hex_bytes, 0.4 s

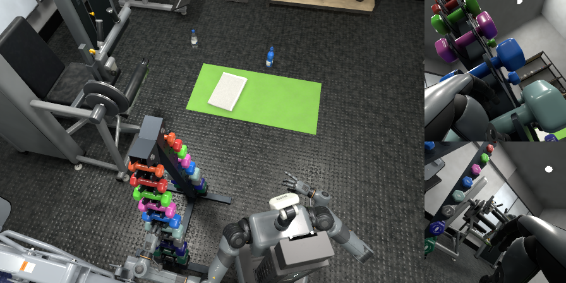R 402 1747 705, -66 63 40, -54 -78 32, 52, tips 17 12 123, 27 81 125, 6 81 124, -22 144 97. L -329 1601 407, 33 56 76, -5 82 -58, 51, tips 16 -13 124, 27 -80 125, 6 -79 124, -13 -41 68. Base. Camera 2234, -3 86 51, 100 4 0

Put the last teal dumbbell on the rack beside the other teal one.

8008008008008008007418008008008008008008008008008008008008CC98C4A58018087F0776800800800800800800800800800800800800800800800
